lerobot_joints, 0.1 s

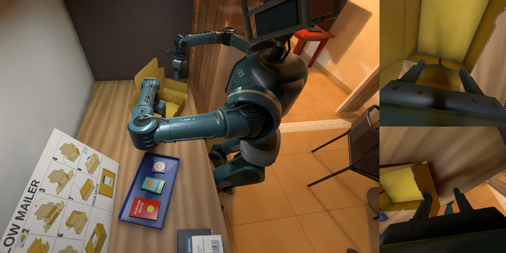R joints 81 47 -83 98 90 -85 48, 478 -192 129, -1 14 -99, 5 -99 -14, 53. L joints 85 35 -97 99 84 -81 -21, 456 131 82, 0 0 -100, -100 -7 0, 86. Torso joints 408. Base. Camera 84 661 743, 22 -63 -74, -92 -39 6
{"right_j1.pos": 81.2, "right_j2.pos": 46.6, "right_j3.pos": -83.2, "right_j4.pos": 97.6, "right_j5.pos": 89.6, "right_j6.pos": -85.2, "right_j7.pos": 47.7, "right_grip.pos": 48, "left_j1.pos": 84.8, "left_j2.pos": 35.1, "left_j3.pos": -96.6, "left_j4.pos": 99.2, "left_j5.pos": 84.5, "left_j6.pos": -81.4, "left_j7.pos": -21.1, "left_grip.pos": 78, "t1.pos": 408.0, "forward.pos": 0.0, "left.pos": 0.0, "turn_left.pos": 0.0}

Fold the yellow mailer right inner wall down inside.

{"right_j1.pos": 80.6, "right_j2.pos": 44.1, "right_j3.pos": -82.3, "right_j4.pos": 97.6, "right_j5.pos": 90.0, "right_j6.pos": -84.1, "right_j7.pos": 50.0, "right_grip.pos": 57, "left_j1.pos": 84.2, "left_j2.pos": 34.9, "left_j3.pos": -96.9, "left_j4.pos": 98.8, "left_j5.pos": 84.1, "left_j6.pos": -80.8, "left_j7.pos": -21.1, "left_grip.pos": 78, "t1.pos": 407.4, "forward.pos": 0.0, "left.pos": 0.1, "turn_left.pos": 0.0}
